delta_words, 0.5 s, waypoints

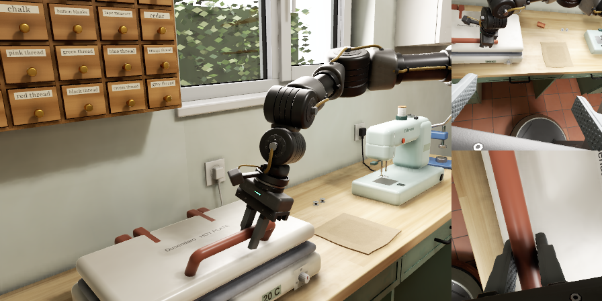R 29 355 692, -36 93 0, -61 -24 75, 22. L 345 -61 431, -27 66 70, 92 -3 38, 110. Camera 521, -1 23 97, 100 5 0

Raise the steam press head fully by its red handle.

R left 18 up 76 away 20 tipaway 5 tipleft 4 close 3 L right 1 near 1
